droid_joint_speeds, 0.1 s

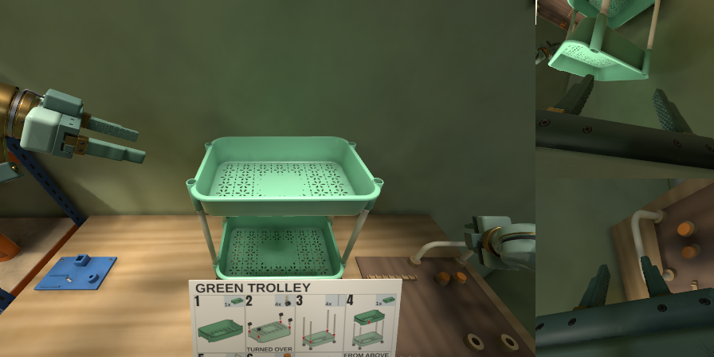R joints 10 83 -28 109 43 -63 -15, 461 -552 1008, 61 -41 -68, -74 2 -67, 45. L joints 51 45 -1 117 131 -118 32, 453 244 1291, 45 -68 -58, 83 55 0, 84. Torso joints 416. Base. Head 0 38. Camera 128 0 1467, 79 0 -61, 0 -100 0

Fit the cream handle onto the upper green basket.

[0.18, 0.06, -0.20, 0.03, -0.04, 0.04, 0.09, 0.59, 0.29, 0.08, -0.11, -0.04, 0.14, -0.03, 0.14, 0.24, -0.065, 0.000, 0.000, 0.00, 0.00, 0.00]
